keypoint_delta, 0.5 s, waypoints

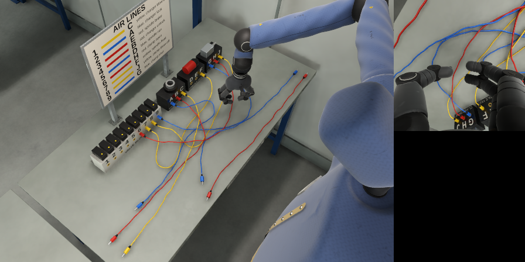R 172 1280 1027, -3 100 5, -99 -2 -12, 24, tips 0 -24 159, 15 22 160, -15 22 160. Base. Camera 2230, 0 83 56, 100 0 0

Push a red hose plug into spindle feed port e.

R660500593496501477498500512t500500500i500501500m500500500
